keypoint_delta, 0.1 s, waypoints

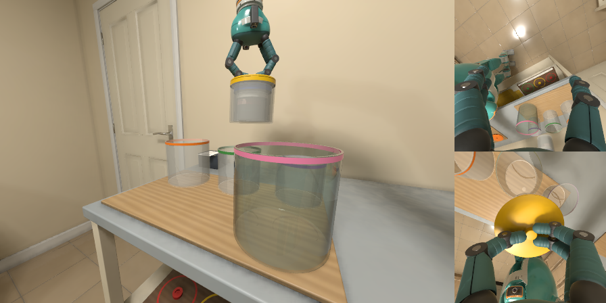R 62 -104 398, 7 100 1, 99 -7 8, 8, tips 0 -14 129, 12 12 131, -12 11 131. L -380 -187 -18, 0 100 0, -51 0 86, 126, tips 0 75 145, 12 -74 147, -12 -74 147. Base. Head -35 10. Camera 1084, 0 18 98, 100 0 0

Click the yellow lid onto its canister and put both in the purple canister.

R530499505510499499493500498t500517488i500484490m500485490 L500501499 B499500500 E503500
